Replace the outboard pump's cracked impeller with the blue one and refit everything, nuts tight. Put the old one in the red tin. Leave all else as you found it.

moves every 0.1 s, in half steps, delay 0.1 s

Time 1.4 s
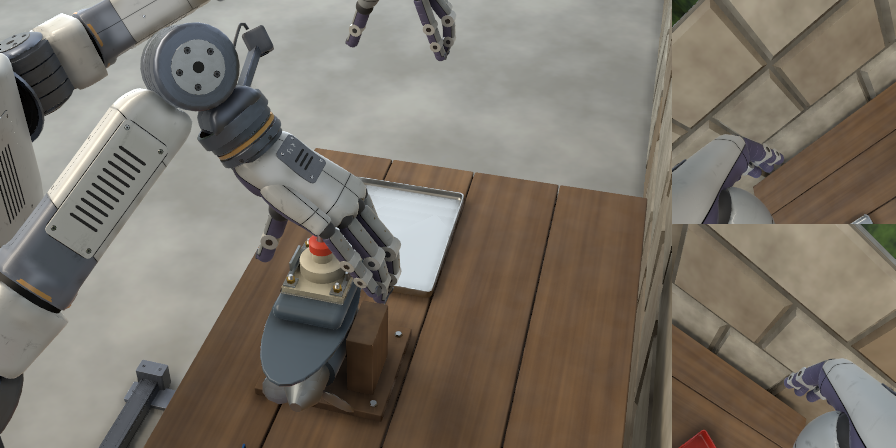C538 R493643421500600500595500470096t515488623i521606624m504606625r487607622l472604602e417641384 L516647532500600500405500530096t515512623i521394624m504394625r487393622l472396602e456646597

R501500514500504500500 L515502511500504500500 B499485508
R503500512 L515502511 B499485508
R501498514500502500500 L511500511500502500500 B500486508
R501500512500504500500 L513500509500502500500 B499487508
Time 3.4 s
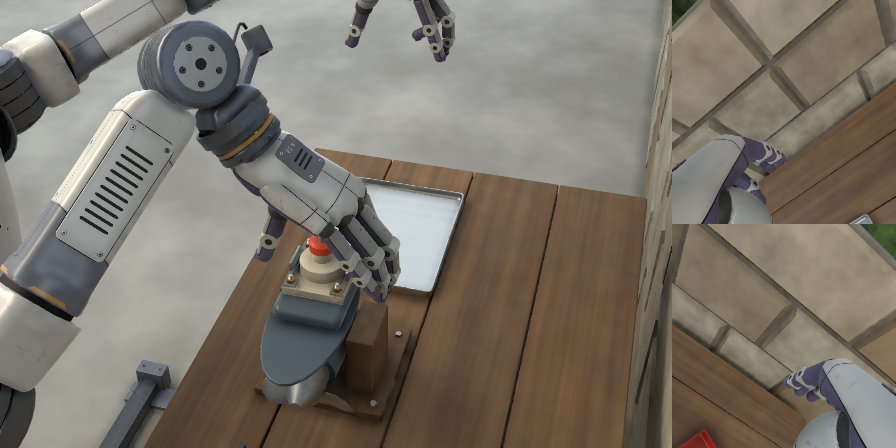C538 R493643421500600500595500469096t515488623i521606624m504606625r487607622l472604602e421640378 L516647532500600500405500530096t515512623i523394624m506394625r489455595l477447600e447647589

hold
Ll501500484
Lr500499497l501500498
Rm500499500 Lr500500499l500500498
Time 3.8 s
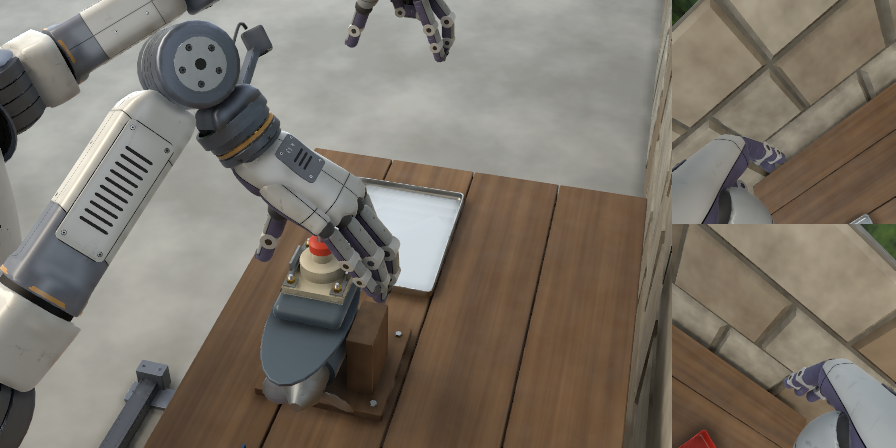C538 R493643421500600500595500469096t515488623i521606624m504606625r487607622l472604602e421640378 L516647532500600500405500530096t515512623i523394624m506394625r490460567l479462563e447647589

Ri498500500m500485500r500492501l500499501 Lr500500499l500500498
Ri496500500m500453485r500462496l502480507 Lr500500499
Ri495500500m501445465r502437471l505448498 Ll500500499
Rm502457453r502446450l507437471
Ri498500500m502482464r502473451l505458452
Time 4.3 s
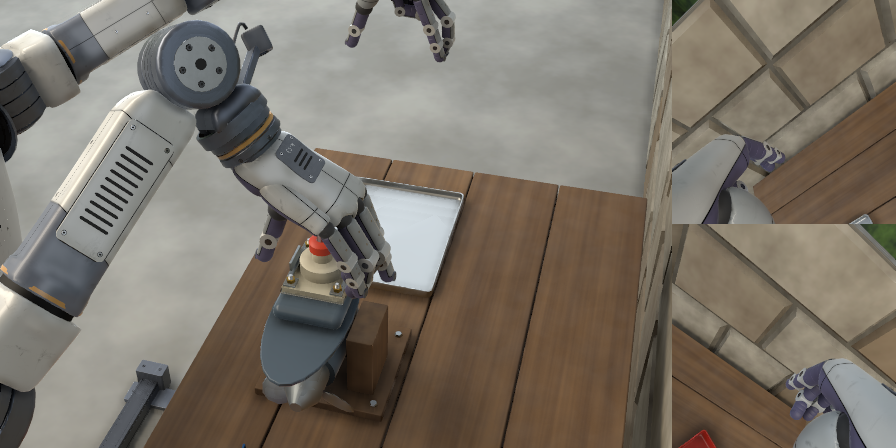C538 R493643421500600500595500469077t515488623i517605624m505554602r488554607l475567607e421640378 L516647532500600500405500530096t515512623i523394624m506394625r490460566l479461560e447647589

Rr501495472
Rm501499494l500500482
hold
R492506503t500511501i499489501r500500498l501500498 L495504492t500489501i501515501m500512500
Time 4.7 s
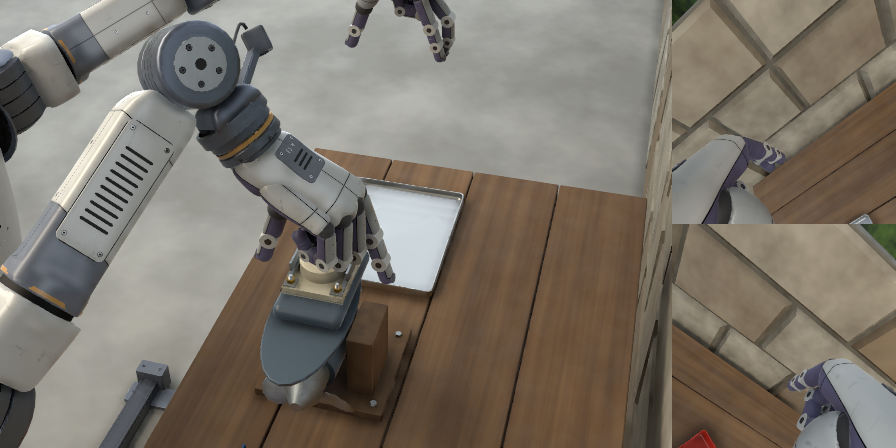C538 R493643421500600500595500469072t515488623i516605624m506544575r490540567l478539561e421640378 L516647532500600500405500530096t515512623i523394624m506394625r490460566l479461560e447647589

R480520507e485496483 L486508475500502500500t500488501
R465536515t500513501i500487500r500500499e470490472 L477514456500504500500t500487501i500513500m500512500
R449548518t500510497i500487490e466494466 L468520438500506500500t500488500i500511500m500512500
R441558522t500512490i501486485 L461524427500508500500t500487500i500512500m500512500
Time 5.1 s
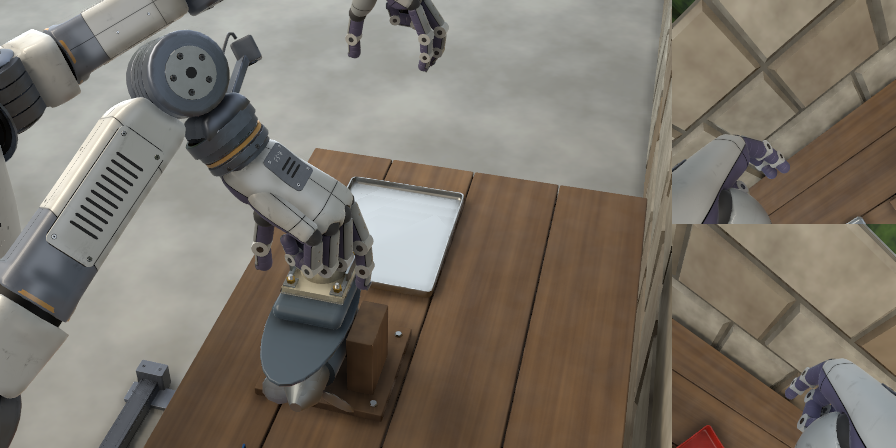C538 R488649424500600500595500469052t515501624i515591625m506544575r490540566l479539560e416639372 L512650525500600500405500532076t515499624i524410625m506407625r490460566l479461560e449647588

R438564525t501513483i501489484 L458526421500508500500t500488500i500511500m500512500
R436568527i501491491 L458528417500508500500t500490500i500505500m500506500
R438564526t501510491i501490497e480514477 L458528417500508500500t500497500i500503500m500505500
R438564526t500511497i501489500e476500480 L456528417500508500500t500497500m500504500
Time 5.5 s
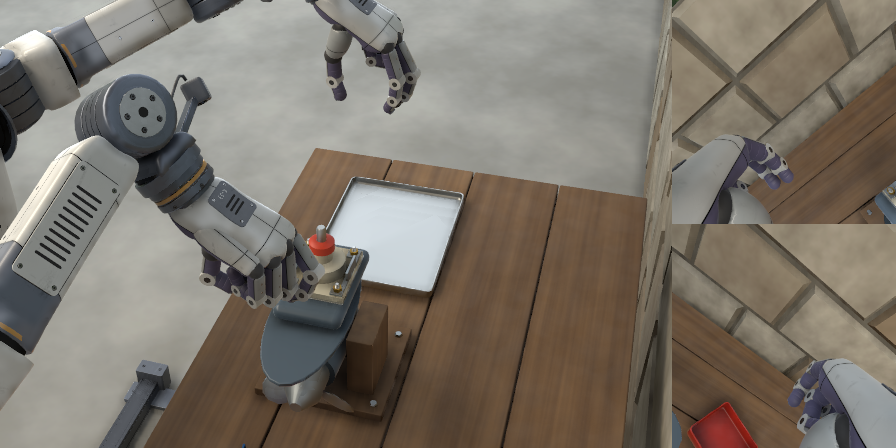C538 R474663429500600500595500469029t516515608i516575608m506544575r490540566l479539560e412644367 L503655507500600500408500538050t515485624i524422625m506419625r490460566l479461560e453648582

R440560524t501510499i502488500e483502485 L454526419500508500500t500498500i500503500m500503500l500500499
R445552522t501509499i501495499 L456526421500508502500t501486498i499508499m500507498r500500498l501500498
R459542515t501506500i501495500 L461526425500508502500t500496500i500502500m500503500r499500500l500500499e519494457
R477526510t500505500i500498500 L467522434500506500500t500502500i500498500m501499500r500500501
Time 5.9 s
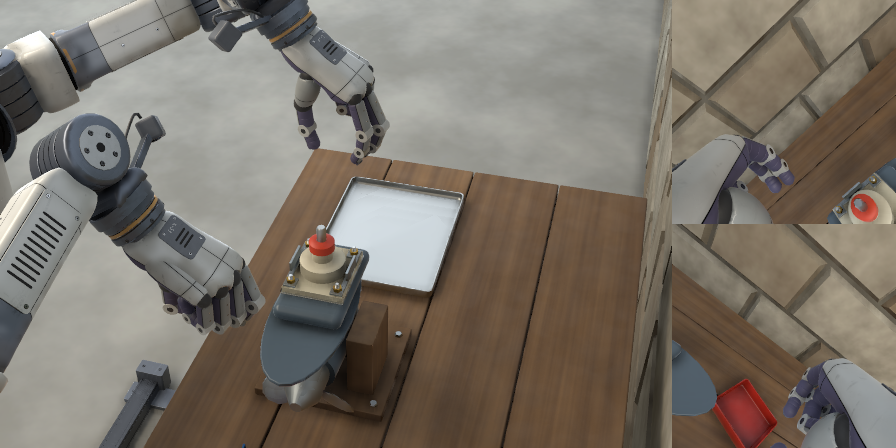C538 R461675434501600500595499469012t517527607i518564608m507544574r490540566l479539560e410645364 L494661490500600500410499543037t516478624i523427625m506425624r490460565l479461559e457648573

R488512505t499498499i500497499 L472516448498504500500r500500501l500500501
Rt500505496i501490495m500500497r500500498l500500498 L482516467498504500500m500498500
Rt500502500i500499500m499500500r500501500l500500499 L493522488
R502498502500498500500i500502501r500500501 L500522498
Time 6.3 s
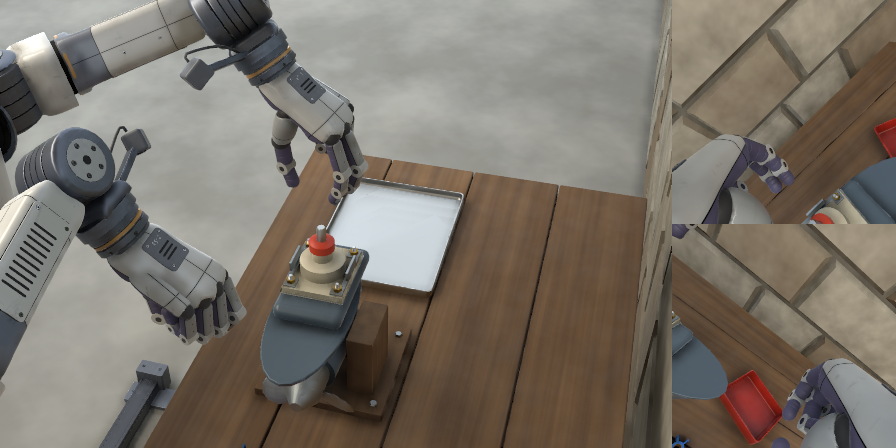C538 R459678434500600500595500469004t517531605i519557605m507544573r490540565l479539559e410646364 L489665480500600500411500546045t515483624i524424625m506423625r490460566l479461560e460648569

Rt501501500i500501501m500500501r500500501
Rt500500501i499502501l500500501
hold
Rt500500501
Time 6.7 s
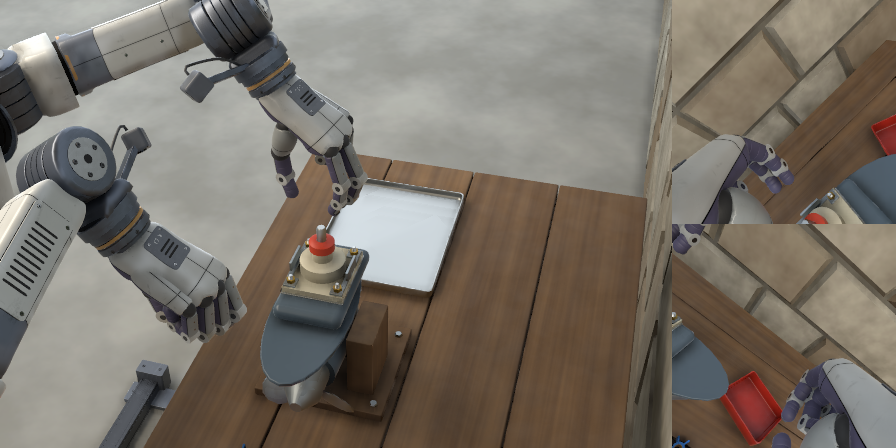C538 R459677435500600500595500470005t517532607i518561608m506544574r490540566l479539560e410646364 L489667480500600500411500546045t515483624i524424625m506423625r490460566l479461560e460649569

Ri500501500
hold
L502512504
L505536508
L505554512
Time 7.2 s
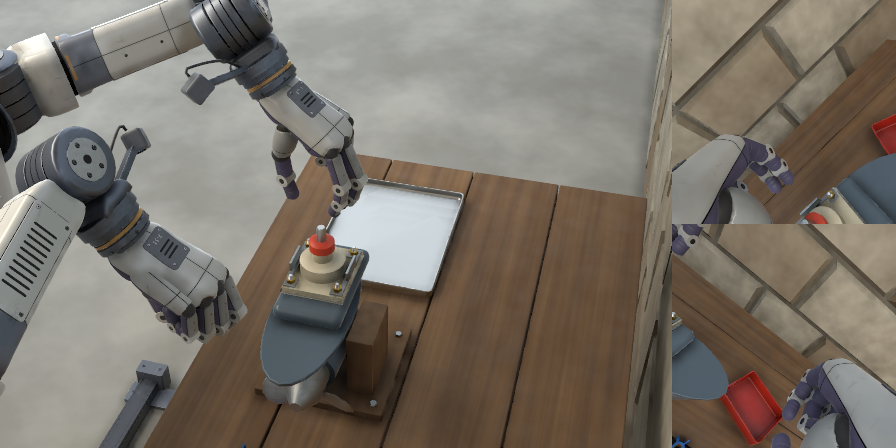C538 R459677434500600500595500470005t518533607i518561608m506544574r490540566l478539560e410646364 L490671481500600500411500547045t515483624i524424625m506423625r490460566l479461560e459651570

L507560516
L507558512
L502550506e497518510
L500536500
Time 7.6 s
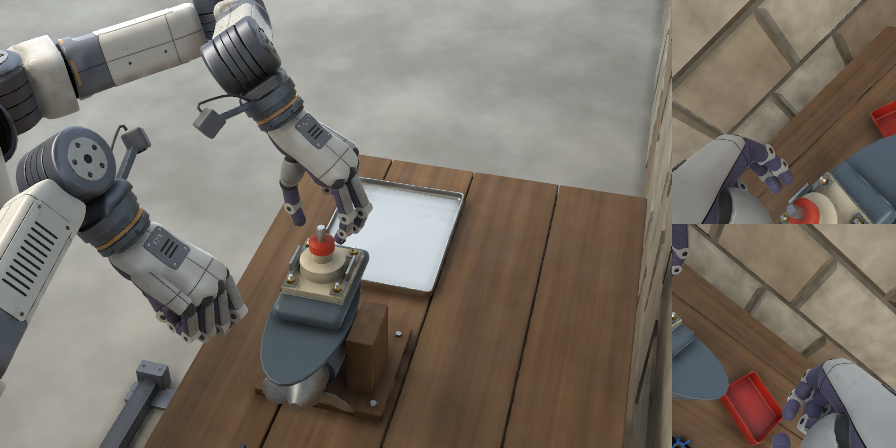C538 R459677435500600500595500470005t518533607i518561608m506544574r490540566l478539560e410646364 L491683483500600500411500546045t515483624i524424625m506423625r490460566l479461560e459658574

L500524498
L500514500
hold
hold
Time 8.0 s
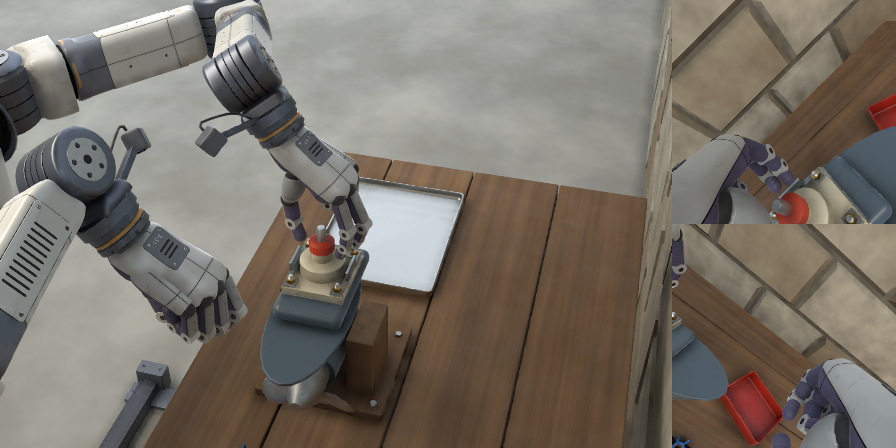C538 R459677435500600500595500470005t518533607i518561608m506544574r490540566l478539560e410646364 L491687483500600500411500546045t515483624i524424625m506423625r490460566l479461560e459659575

hold
Lt500494500i500505500m500505500
hold
Li500505500
Lt500496500i500505500m500505500
Lt500496500i500505500
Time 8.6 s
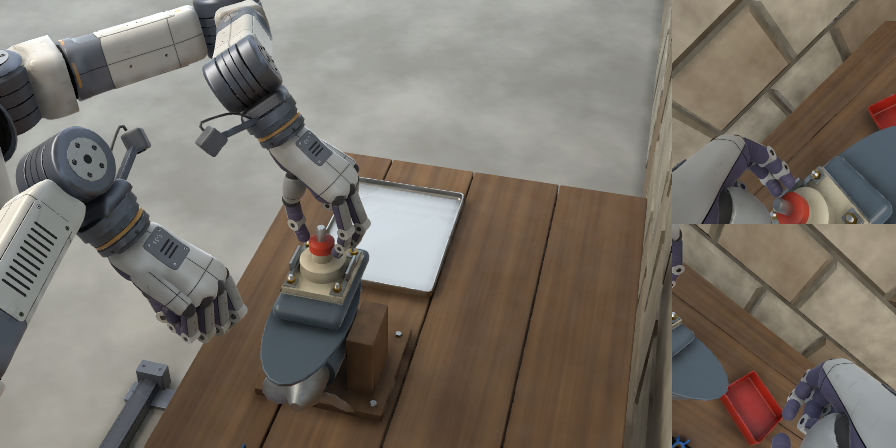C538 R459677435500600500595500470005t518533607i518561608m506544574r490540566l478539560e410646364 L491687483500600500411500546034t515478624i524429625m506428625r490460566l479461560e459659575

Li500505500m500505500
Lt500496500i500505500m500505500
Lt500501500i500505500
Li500500499m500505500
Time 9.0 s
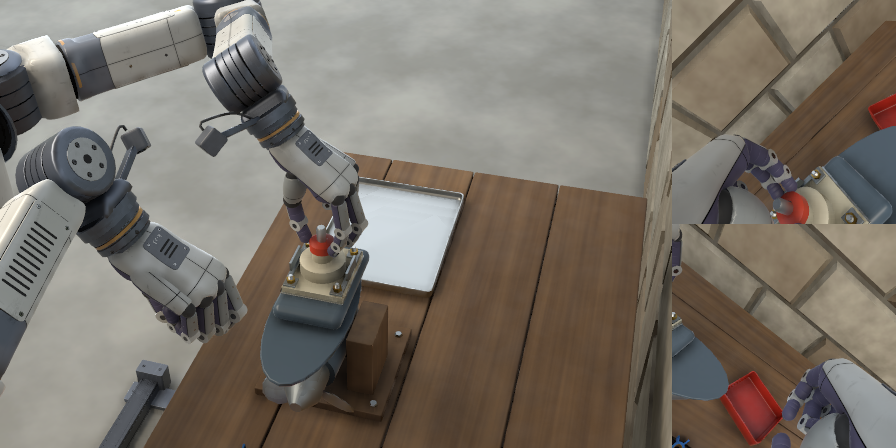C538 R459677435500600500595500470005t518533607i518561608m506544574r490540566l478539560e410646364 L491686483500600500411500546026t515475625i524434626m506434625r490460566l479461560e459659575

Lt500495499i500502499m500501499
Lt501489498i499503499m500501499r500499498l500499498
Lt501487497i499505499m500501498r500500497l501500497
Lt500491498i499504499m500502499r500500497l501499497
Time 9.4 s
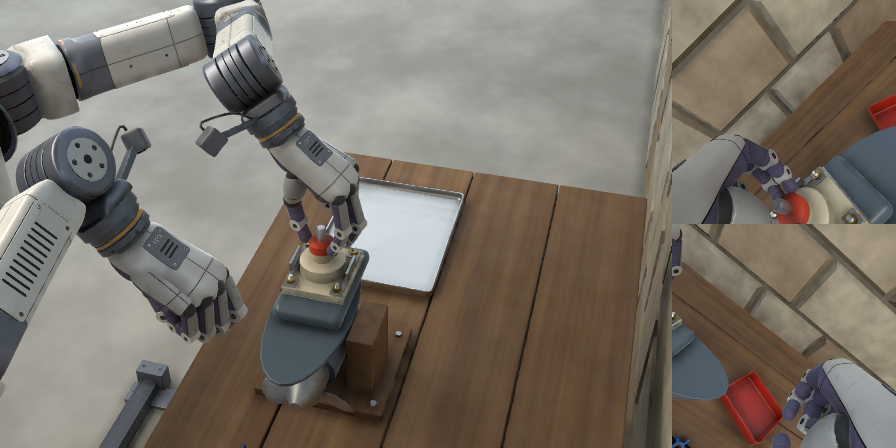C538 R459677435500600500595500470005t518533607i518561608m506544574r490540566l478539560e410646364 L491686483500600500411500546025t515474624i524434625m506434625r490460565l478461559e459659575

Li499505499m500503499r500500497l501499497
Lm500504499r500500497
Lr500500497l500500498
Lt501492498i500506499r500500497l500500498
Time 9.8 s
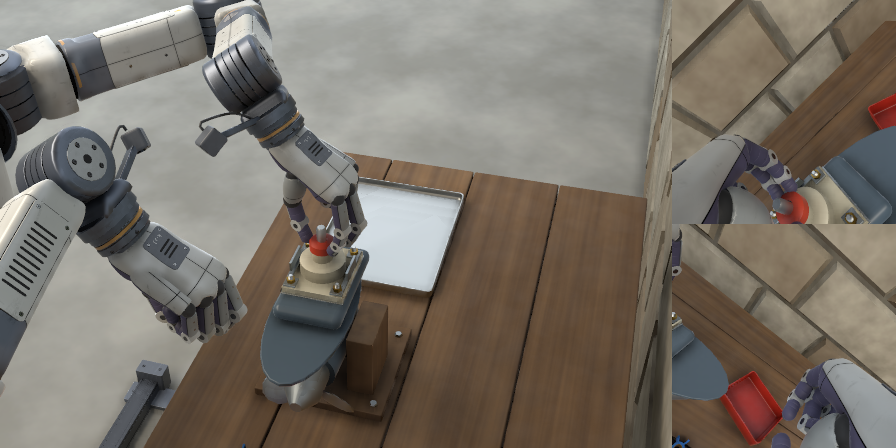C538 R459677435500600500595500470005t518533607i518561608m506544574r490540566l478539560e410646364 L491686483500600500411500546025t515474624i523434625m506434625r490460561l479460555e459659575

L500492500t501491498l500500498
L500478500r500499497l500499498
L500460498l500499498
L500442498t501490498
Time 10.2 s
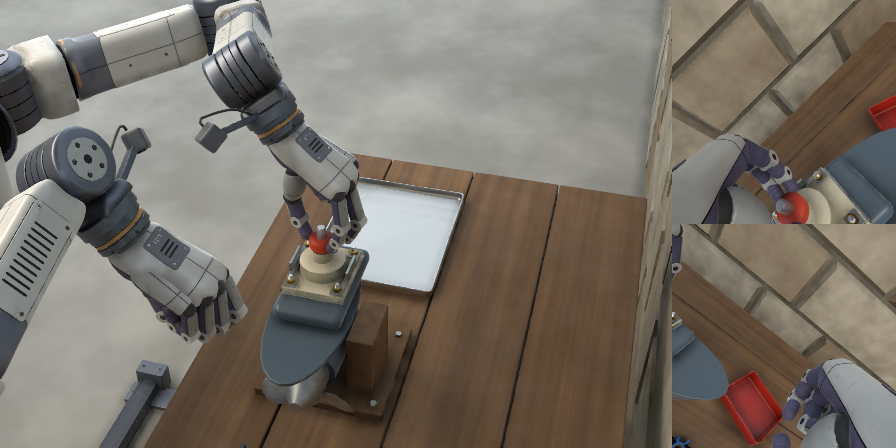C538 R459677435500600500595500470005t518533607i518561608m506544574r490540566l478539560e410646364 L491683483500600500411500546024t515474624i524435626m506434625r490459558l479459553e459657574

R505504508500502500500 L505442520i499506498r500499499l500499499
R514508523500506500500 L516458553l500499499
R523514544500510500500e539482539 L526488582
R533518564500512500500e548466559 L531524594t502489498m500504499r499499499
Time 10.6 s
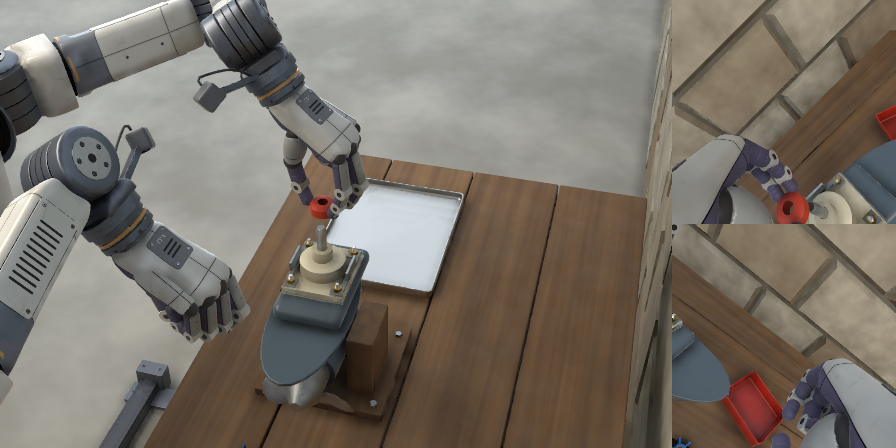C538 R461679438500600500594500467005t518533607i518561608m506544574r490540566l478539560e414644369 L493673490500600500411500546024t515474624i524435625m506434625r490458557l478458551e455655581

R539522573500516500500e557468574 L531546596
R542524577500518500500e554462584 L531554594
R542524577500518500500e553470590 L530556590i499507498
R542524579500516500500 L530556586
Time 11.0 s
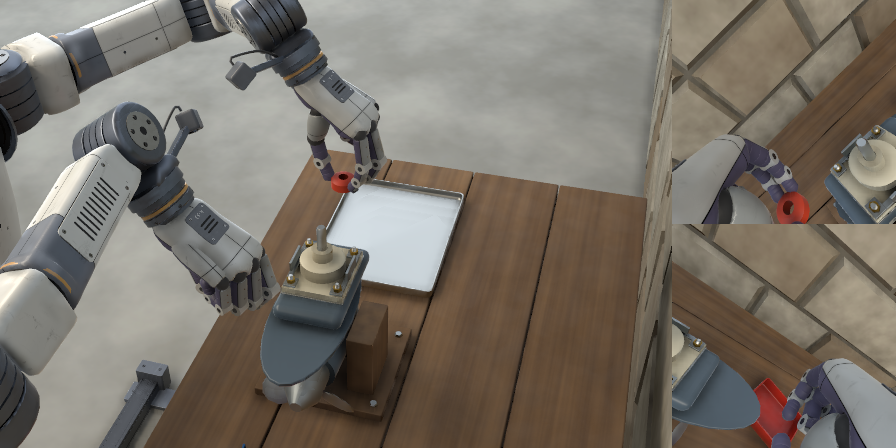C538 R469684454500600500590500456005t518533607i518561608m506544574r490540566l478539560e426637387 L499683511500600500411500547024t515474624i524435625m506435625r490458556l478458551e445662596

R542524579500516500500 L532566582
R539524573500516500500 L531578572e457522541
R532520562500514498500 L530588556e466522528
R526516548500512498500 L529596538e479522518
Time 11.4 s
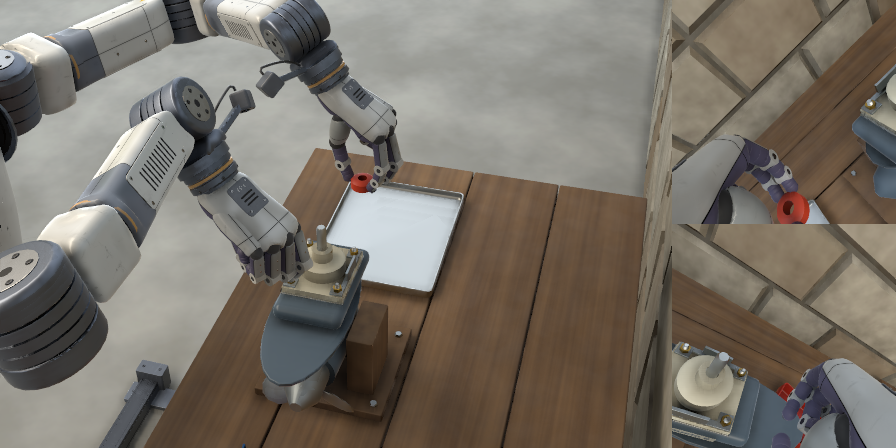C538 R478689471499600500584501445005t518533607i518561608m506544574r490540566l478539560e435638406 L506698528500600500411500546024t515474624i524435625m506435625r490458556l478458551e435668605

R516516531 L528602526e487528509
R507522512502502500500 L528602520e494530502
R502518500 L525604518
R500512498 L523602518
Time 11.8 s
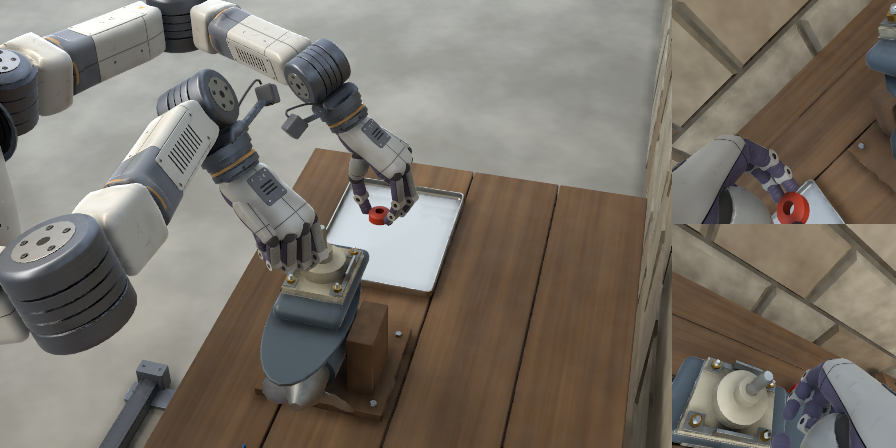C538 R480693476500600500581500442005t518533607i518561608m506544574r490540566l478539560e437640411 L512720534499600500412500547024t515474624i524435625m506435625r490458556l478458551e434674606

L521590517
L517572515
L511554509
L506544504
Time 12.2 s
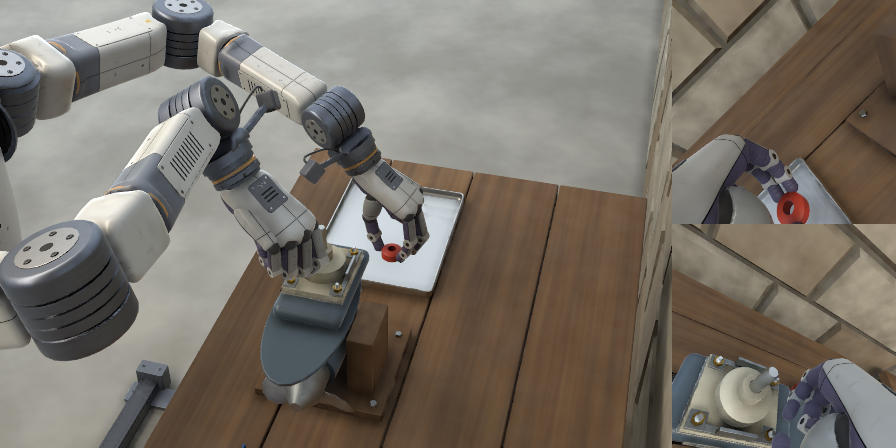C538 R481694476500600500581500442005t518533607i518561608m506544574r490540566l478539560e437640410 L516739537499600500411500547024t515474624i524435625m506435625r490458556l478458551e435679604

L502534500
L500522498
L500512500
L500508500
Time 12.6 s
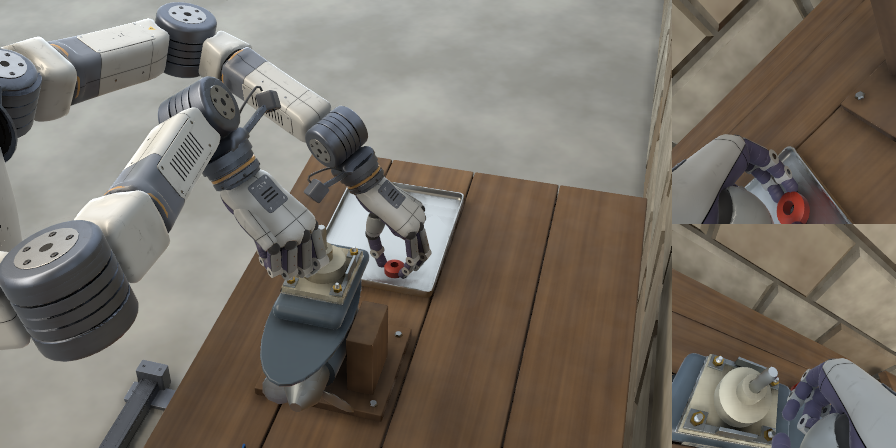C538 R481694476500600500581500442005t518533607i518561608m506544574r490540566l478539560e437640410 L517745537500600500412500547024t515474624i524435625m506435625r490458556l478458551e435681603

hold
hold
hold
hold
R500514500 Lt501494499i499504499m500502499
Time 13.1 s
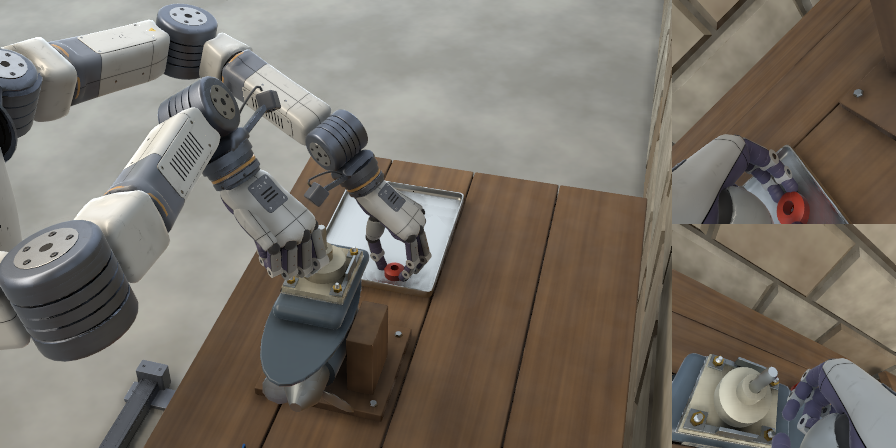C538 R481693476500600500581500442005t518533607i518561608m506544574r490540566l478539560e437640410 L517746537500600500411500547024t515474624i524435625m506435625r490458556l478458551e435681603

R498526502 Lt499500500i500501500m500501500
R498526502 Lt500502500i500498500m500498500
R496520500 Lt500504500i500495500m500495500
R482512497 L498492500t500509500i500488500m500489500r500501502l500501501
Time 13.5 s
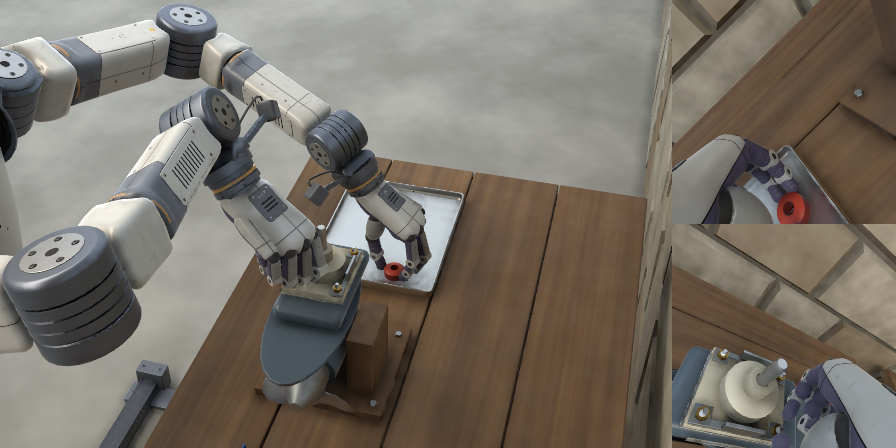C538 R480698476500600500581500442005t518533607i518561608m506544574r490540566l478539560e438643411 L517746537500600500411500546028t515476625i524434625m506434625r490458556l478458551e435681603

R470504494 L498482500r501503503l501502505
R482498505 L500468500t500505500i500494500r500502506l500501503
R503500520 L498456500r500501504l501502506
R518500527 L488448505500498500500r500500503e491474513
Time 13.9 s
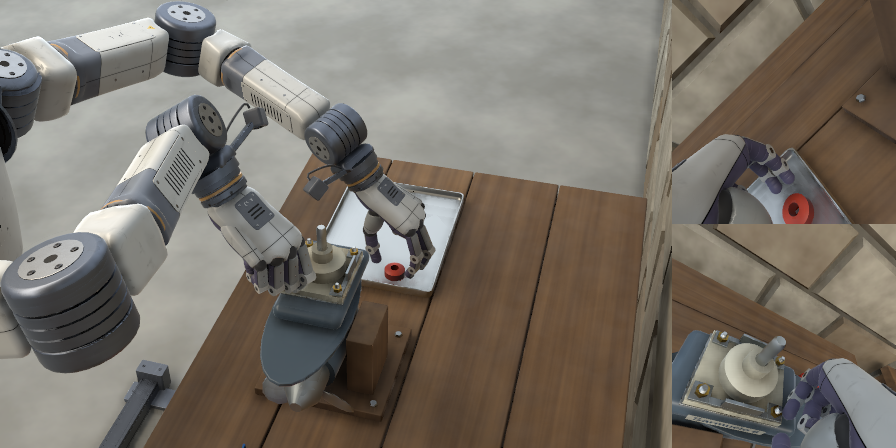C538 R476699476500600500581500442005t518533607i518562608m506544574r490540566l478539560e438642411 L516741537500600500411500546046t515484625i524423625m506423625r490460561l478460554e434679604

R528502532 L477446512500496500500r500500502
R546502521 L467440518500494500500r500500502l500500502
R559502506 L464432525498492502500r500500502
R550502498m500500501 L466430527498492502500r500500502
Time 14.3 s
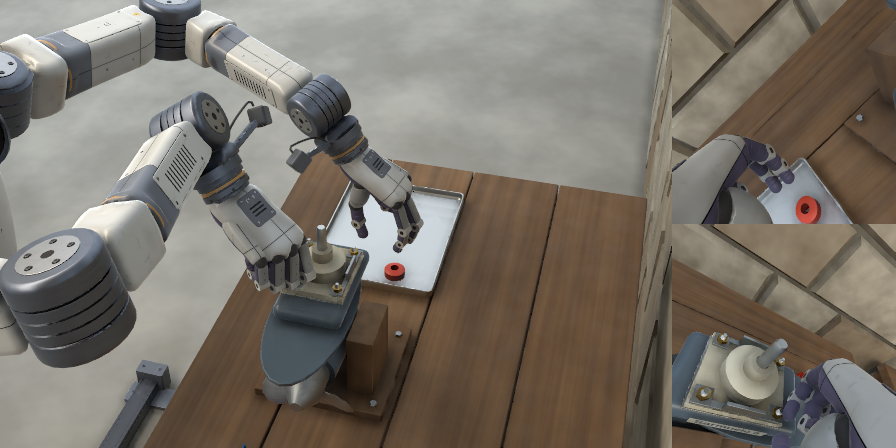C538 R480698476501600501581500441005t518533607i518561608m506544574r490540566l478539560e439643412 L509726538501600501410501543046t515484625i524423625m506423625r490460564l479461559e428673609

R507506481 L461422521500492502500r500500502
R482498469 L452408505500494502500
R476502470 L458406499500494502500
R469504488t495500499 L467408492500492500500
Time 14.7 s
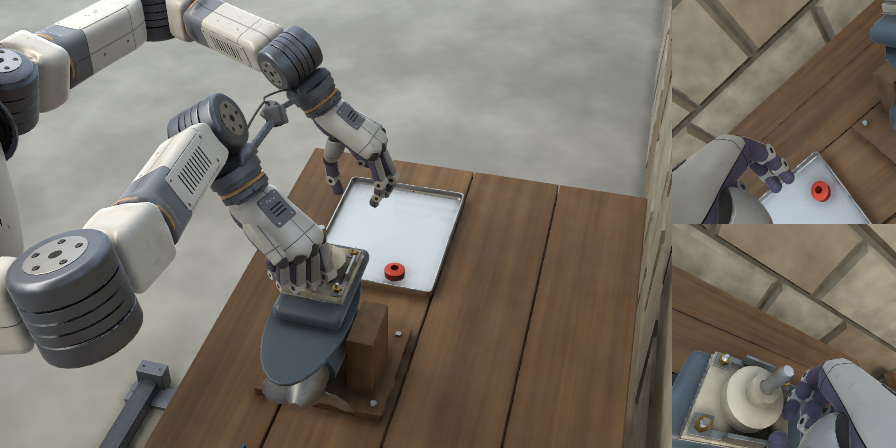C538 R482698475501600501582500442005t526532607i518561608m506544575r490540566l478539560e438643408 L500708543500600500407500538046t515484625i524423625m506423625r490460566l478461559e422668614

R460504507 L473408484502492500500
R479498522500500500500t496501499 L474408480502494502500
R506500528 L479416485500494502500e519476487
R518502531t499500500 L485432489498494500500
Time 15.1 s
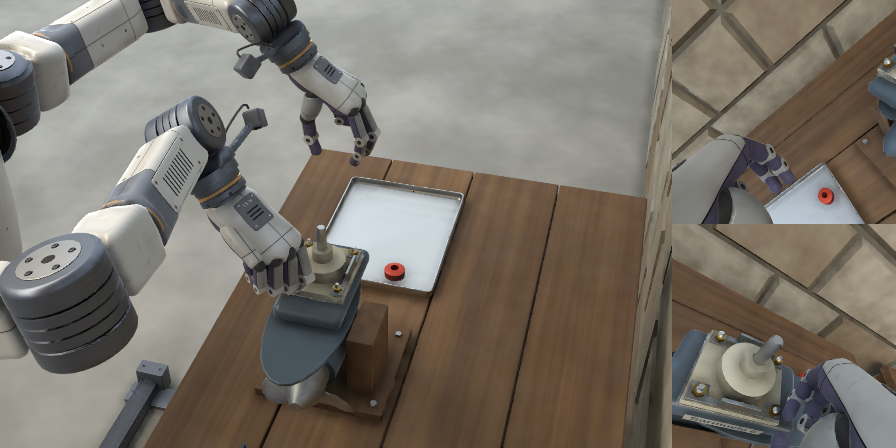C538 R476699476500600500581500441005t518532606i518561607m506544575r490540566l478539560e438642411 L494688539500600501406500533046t515484625i524423625m506423625r490460566l478461559e425664612

R526502532 L491450491500496500500
R545504519 L502478500500498502500
R561504506 L511502509
R552502498
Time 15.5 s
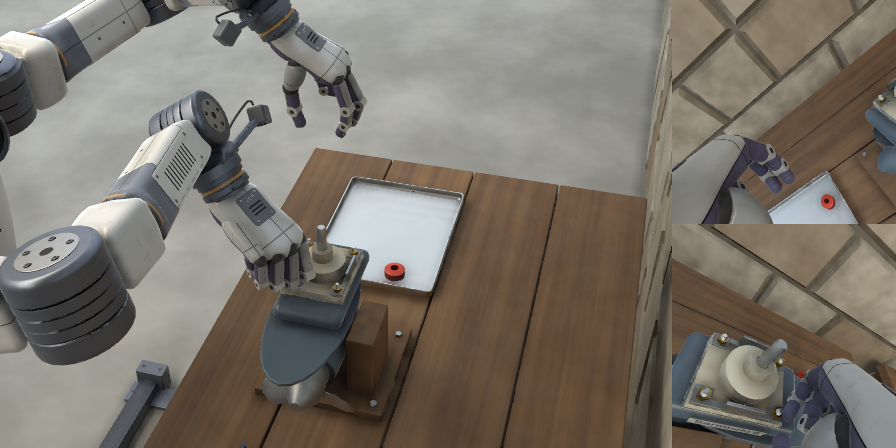C538 R478699475500600500580500440004t517532606i518559607m506544575r490540566l478539560e438643412 L490678536501600501405501530046t515484625i524423625m506423625r490460566l478461559e428662610

R513508487 L513510509
R482502471
R472500468t500499502
R465502488
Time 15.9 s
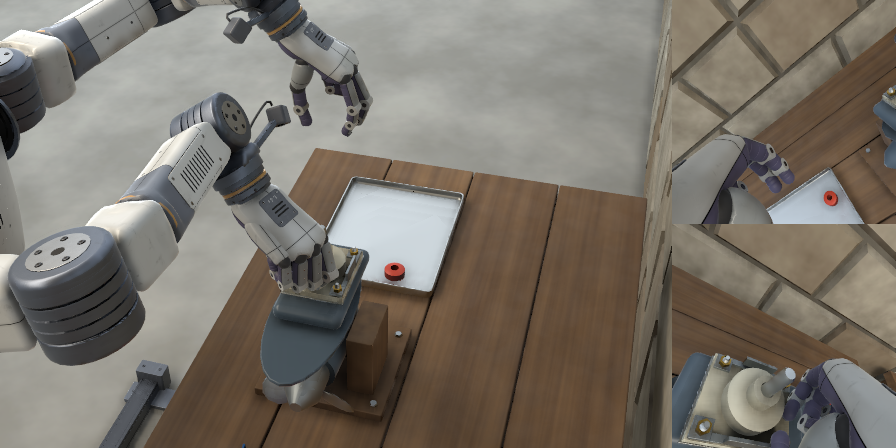C538 R482699475500600501581500442003t526534606i518561607m506544575r490540566l478539560e438642409 L492679539500600500405500530046t515484625i524423625m506423625r490460566l478461559e427662611

R459504511t489497501
R476502528t487495501
R513498537t495499500
R539500519t499500500
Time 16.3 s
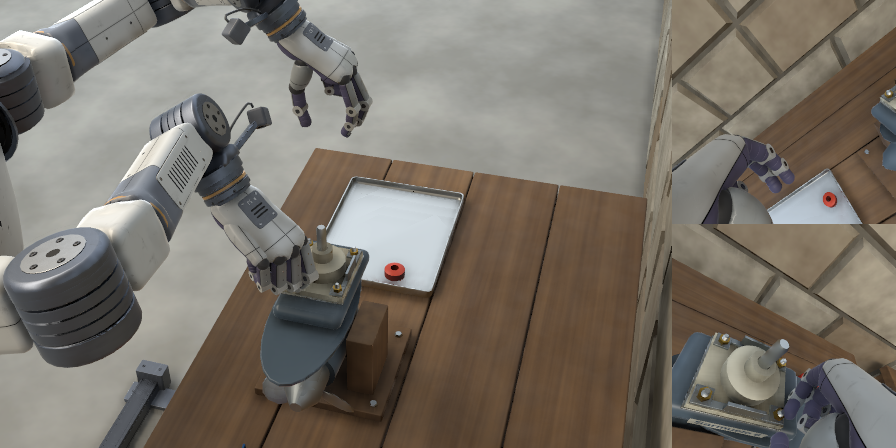C538 R477699477500600500581500441008t517532607i517565610m506544575r490540566l478539560e438642413 L492679537500600500405500530046t515484625i524423625m506423625r490460566l478461559e428662610

R544502493t501501500i501494498
R512502465
R485498455i500502501
R464502478
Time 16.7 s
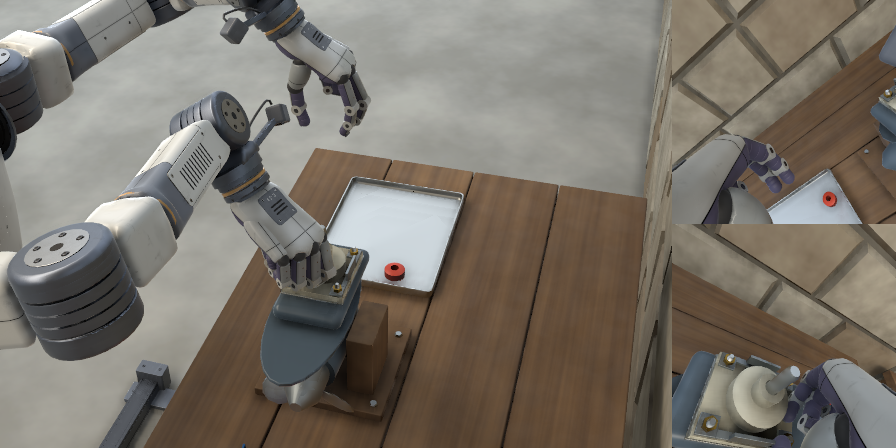C538 R482699475500600500581500442007t520529608i518560607m506544575r490540566l479539560e438642409 L492679538500600500405500530046t515484625i524423625m506423625r490460566l478461559e428662610

R463502511t498504498i500502500
R489500539
R521498547t500500499
R544500523t500499500i500499500
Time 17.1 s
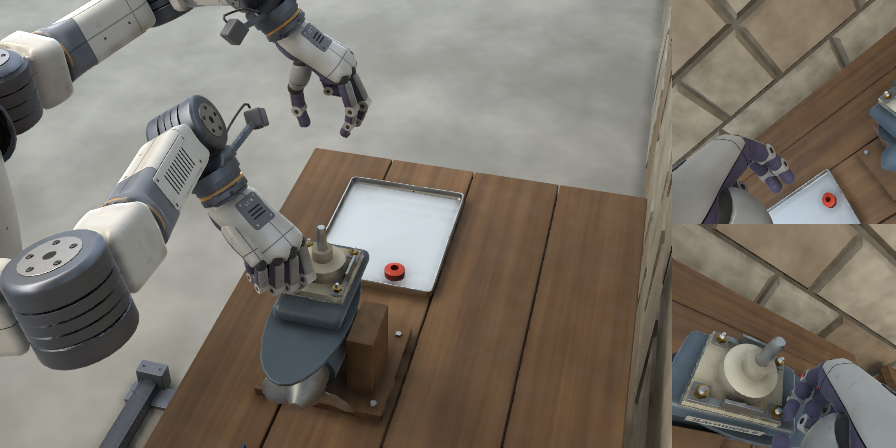C538 R477699476500600499581500441006t517533606i517565608m506544575r490540566l478539560e438642413 L492679537500600500405500530046t515484625i524423625m506423625r490460566l478461559e428662610

R548506497i501494498
R516504465
R489500453t501503499
R466502478t500503499
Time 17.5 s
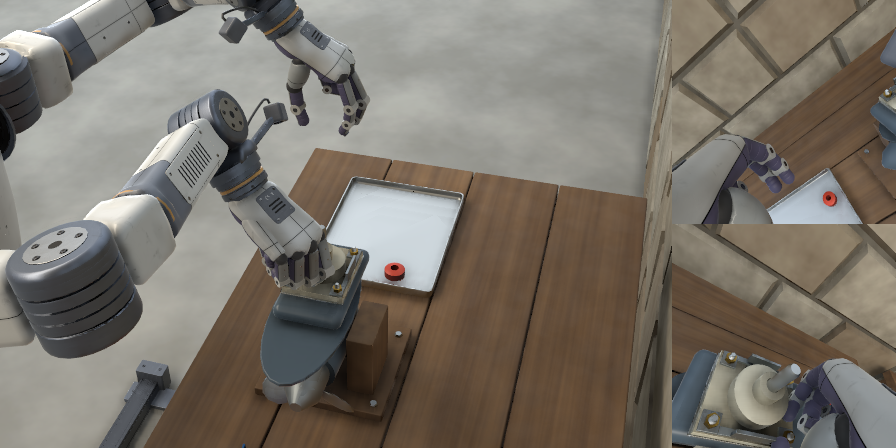C538 R482699475500600500581500442008t519529607i518560607m506544575r490540566l479539560e438642409 L492679538500600500405500530046t515484625i524423625m506423625r490460566l478461559e427662610

R463502511t499504499i500501501
R489498541
R521498547t499500500i500501500
R542502523
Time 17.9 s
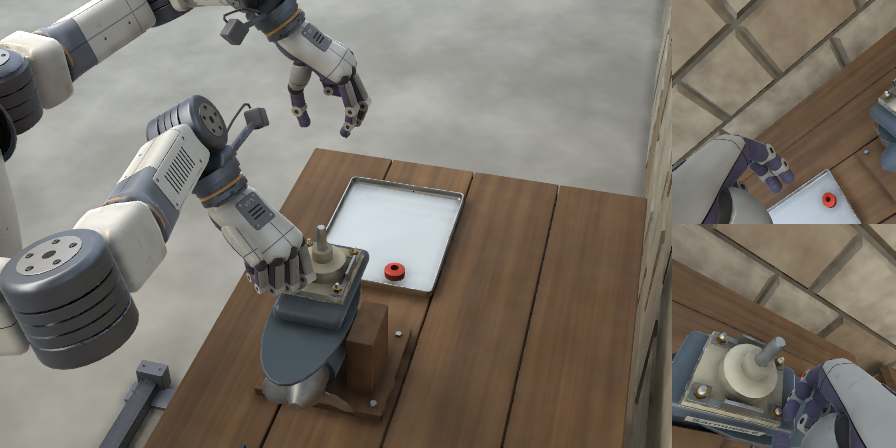C538 R477698477500600499581500441006t518533606i517565609m506544575r490540566l478539560e438641413 L492679537500600500405500530046t515484625i524423625m506423625r490460566l478461559e428662610

R544506493t500499500i501494497
R513502463i500497499
R489498455t501502499
R466502478e494504476
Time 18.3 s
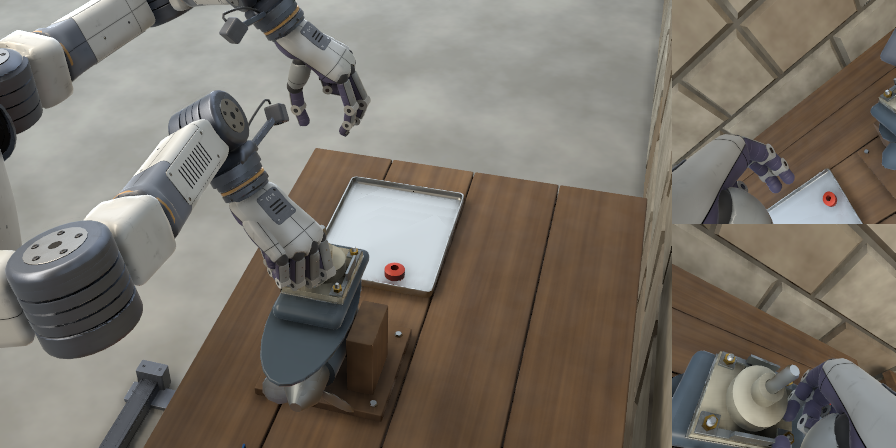C538 R482699476500600501581500442007t521530607i518560607m506544575r490540566l479539560e438642409 L492679538500600500405500530046t515484625i524423625m506423625r490460566l478461559e427662610

R463502509t497504498i500501500
R489500537t499501499
R521498545
R542502523i500499500
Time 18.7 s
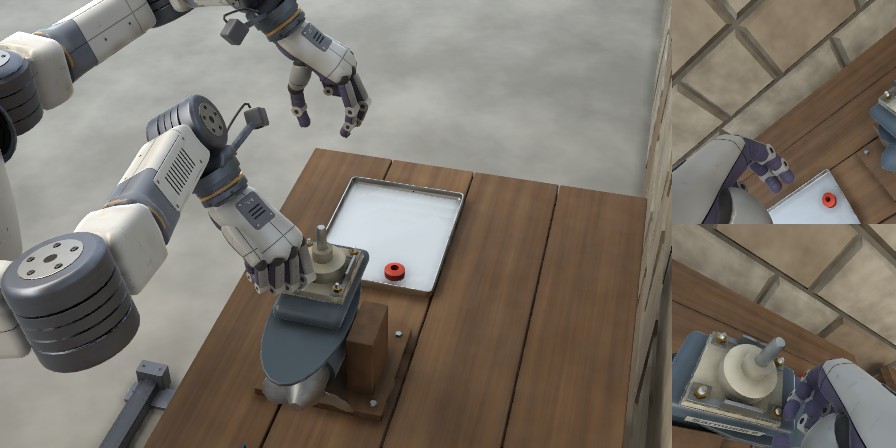C538 R477699476500600499581500441006t517533606i517564608m506544575r490540566l479539560e438642412 L492679537500600500405500530046t515484625i524423625m506423625r490460566l478461559e428662610

R548506499t500500501
R516502465
R487500455i500501501
R464502476t500502499
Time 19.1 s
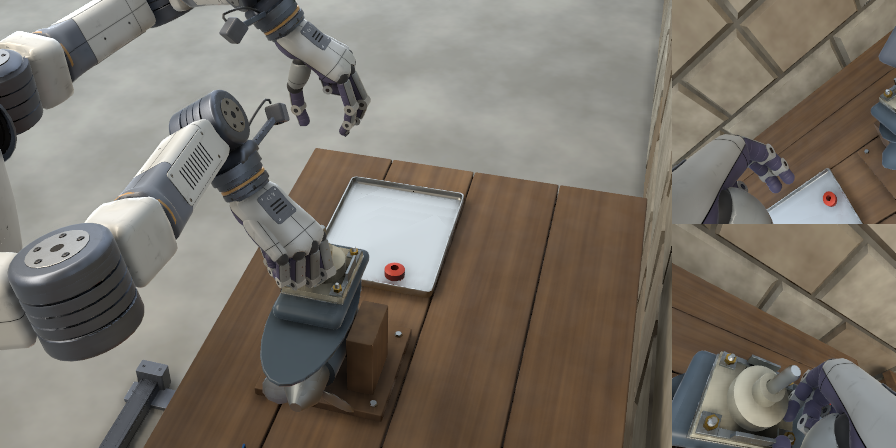C538 R482699475500600501581500442007t519530608i518561607m506544575r490540566l479539560e438643409 L492679538500600500405500530046t515484625i524423625m506423625r490460566l478461559e428662610

R463502509
R491500539t500501499
R521500547
R542500521
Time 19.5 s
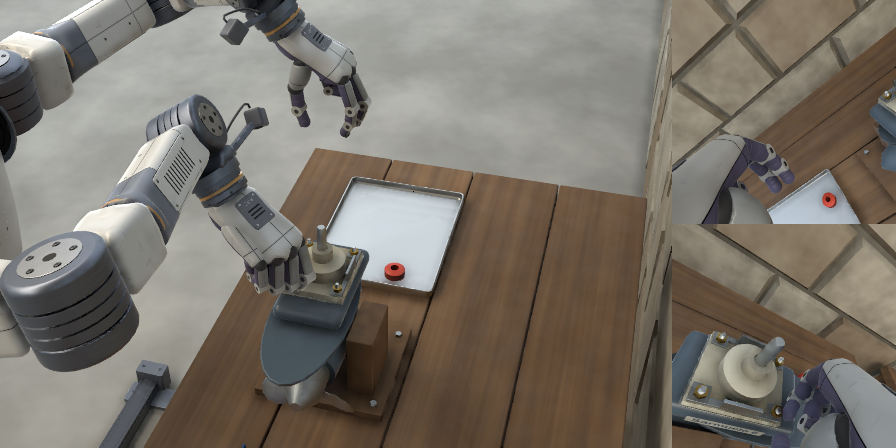C538 R478698477500600500581500441007t518533606i517565609m506544575r490540566l479539560e438642413 L492679537500600500405500530046t515484625i524423625m506423625r490460566l478461559e428662610

R540504493i501495498
R513500481
R493500482
R489504491t500502499
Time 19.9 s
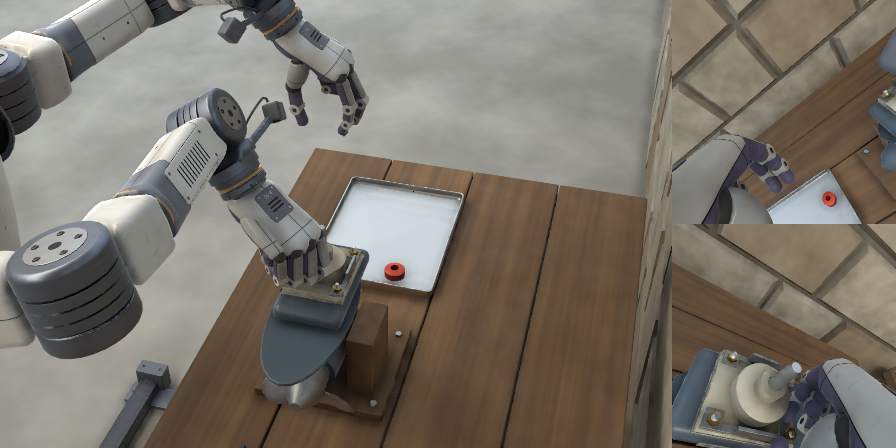C538 R482699477500600500581500442005t518532607i518560607m506544575r490540566l479539560e438642411 L492679538500600500405500530046t515484625i524423625m506423625r490460566l478461559e428662610

hold
Ri500501500
hold
hold
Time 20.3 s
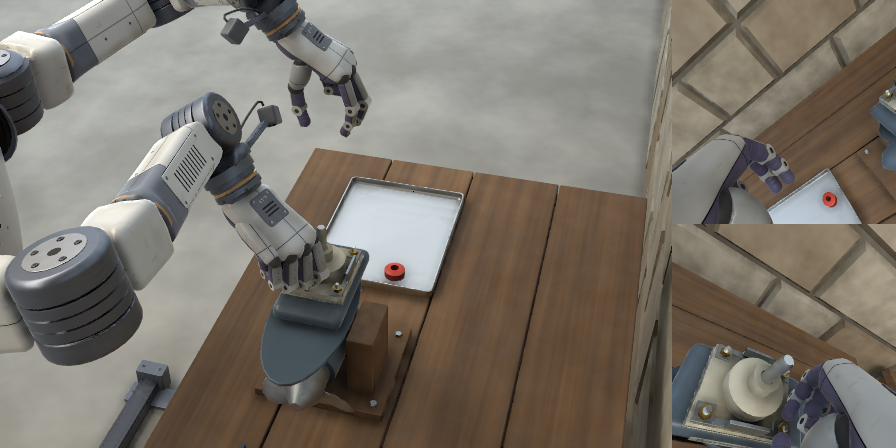C538 R480699476500600500581500442004t518533606i518561607m506544575r490540566l479539560e438642411 L492679538500600500405500530046t515484625i524423625m506423625r490460566l478461559e428662610

hold
hold
hold
hold
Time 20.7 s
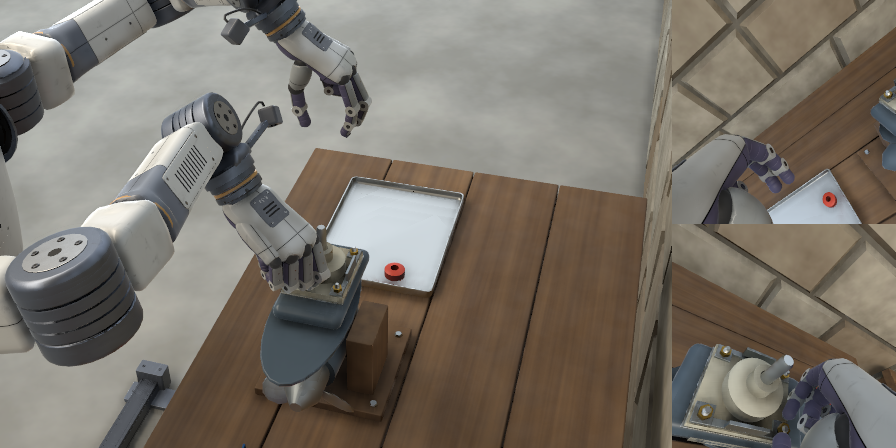C538 R481699476500600500581500442005t517533606i518562607m506544575r490540566l479539560e438642411 L492679538500600500405500530046t515484625i524423625m506423625r490460566l478461559e428662610

hold
R500500500 Li499500500
Lt500503500i499496501m500504498
Lt500511501i497486502m499520487
Lt500521500i495479500m499528471
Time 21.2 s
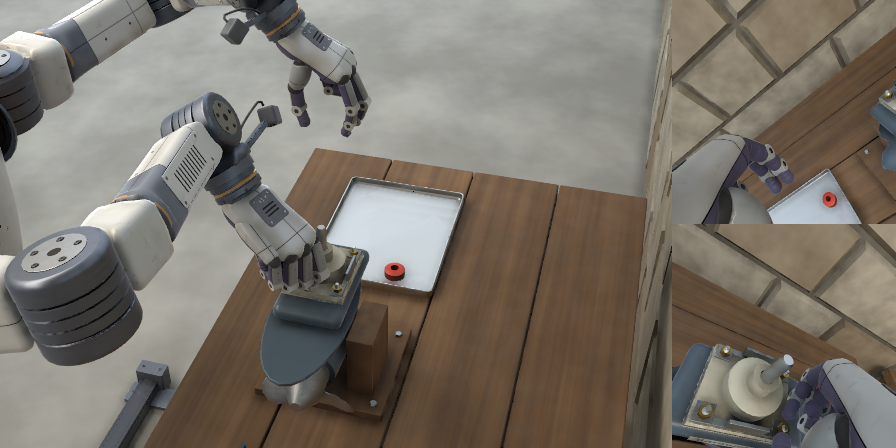C538 R480699476500600500581500442005t517533606i518562607m506544575r490540566l479539560e438642411 L492679538500600500405500530048t515487625i523418627m506430622r490460566l478461559e428662610

Lt500524498i494477497m500527458
Lt500518497i494485496m501514464
Lt500510498m501505479
Lm500501492
